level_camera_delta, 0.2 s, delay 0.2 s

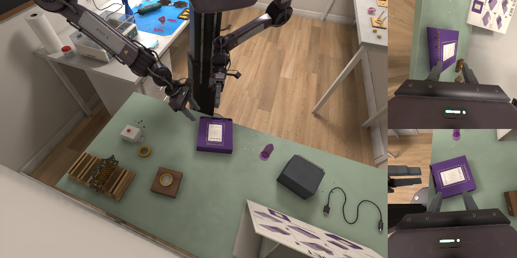R -1 615 509, 57 81 -18, -30 0 -95, 50. L 101 646 588, -9 47 -88, -5 -88 -46, 50. Base. Camera 757, -1 82 57, 100 1 0

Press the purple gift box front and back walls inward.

done
